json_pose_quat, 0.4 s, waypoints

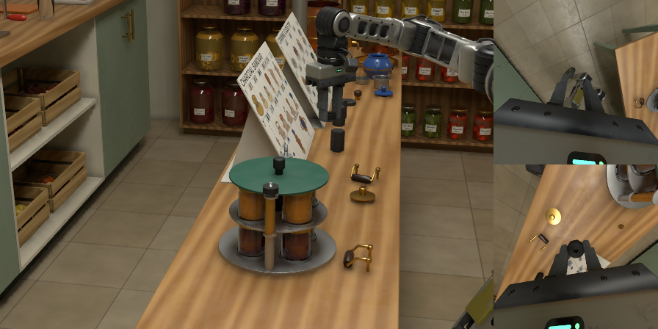R 354 -392 215, 0 0 -100, 88 47 0, 29. L 268 390 273, 0 0 -100, 57 -82 0, 30. Base. Camera 829 1324 774, -15 -92 -36, -99 16 1
{"right": {"position": [0.354, -0.392, 0.215], "rotation": [0.001, -0.515, -0.857, 0.002], "gripper": 0.029}, "left": {"position": [0.268, 0.390, 0.273], "rotation": [0.000, 0.954, 0.299, -0.001], "gripper": 0.030}, "base": [0.000, 0.000, 0.000]}

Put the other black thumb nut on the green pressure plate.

{"right": {"position": [0.433, -0.285, 0.220], "rotation": [0.001, -0.310, -0.951, -0.001], "gripper": 0.019}}
